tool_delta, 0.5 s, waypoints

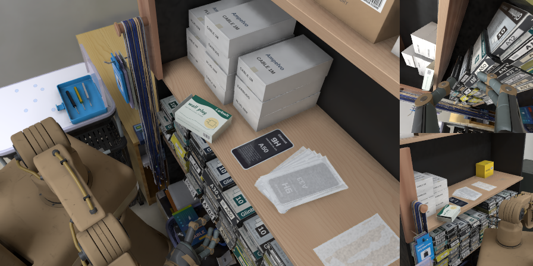R 23 777 341, 58 4 82, 35 89 -29, 36, tips 0 -25 122, 10 24 123, -10 24 123. Camera 1029, 0 78 63, 100 0 0

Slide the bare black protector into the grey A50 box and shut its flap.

R457537531502515553501t500499500i500500500m500500500
